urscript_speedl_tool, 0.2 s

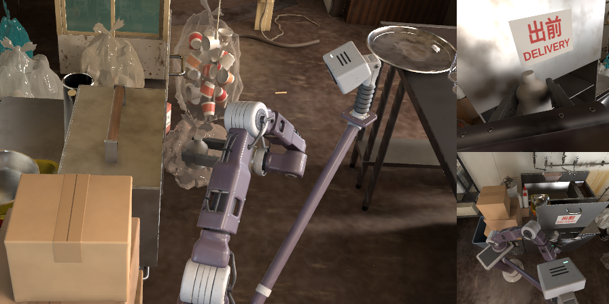R 8 1004 1265, -92 17 35, 35 0 94, 54. Camera 1300, 6 62 78, 100 -10 0

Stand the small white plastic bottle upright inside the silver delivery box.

speedl(in_tool([-0.215, 0.024, 0.068, 0.36, -0.03, -0.07]), a=5)
rq_move(152)
